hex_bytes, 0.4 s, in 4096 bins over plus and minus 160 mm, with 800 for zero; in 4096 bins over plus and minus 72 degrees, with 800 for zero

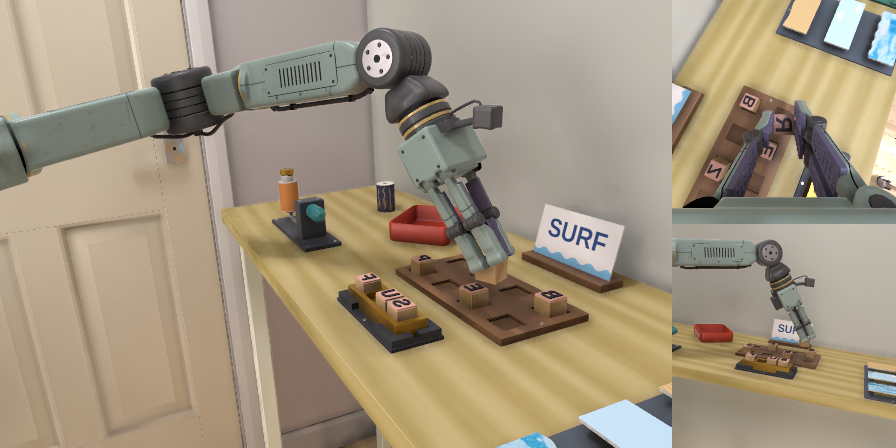R 160 204 565, 37 85 -37, -71 1 -70, 25. Camera 303, -2 28 96, 100 7 0

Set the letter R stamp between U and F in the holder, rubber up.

6AD89672BA307FA468DC2
